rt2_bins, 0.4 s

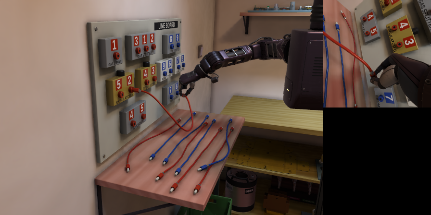R 490 -332 200, 26 -32 -91, 90 42 11, 3, tips 13 28 104, 13 49 105, 6 38 53, -9 36 47, -18 35 43. Base. Camera 298 962 547, 21 -93 -30, -98 -22 0

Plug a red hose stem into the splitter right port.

0 136 158 197 140 108 191 255 128 128 128 128 128 128 128 128 128 128 128 128 128 128 128 128 128 128
